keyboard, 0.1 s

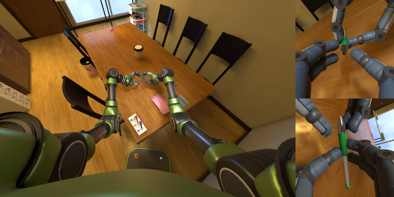R -30 619 631, -73 29 62, 3 -89 45, 5, tips 0 -12 145, 12 10 147, -12 9 146. L -69 613 608, 71 33 63, 36 60 -71, 18, tips 0 18 145, 12 -17 147, -12 -17 146. Base. Camera 741, 0 84 54, 100 0 0

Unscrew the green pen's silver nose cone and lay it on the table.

R> x5 L> a1 r1 w1 i8 e4 j8
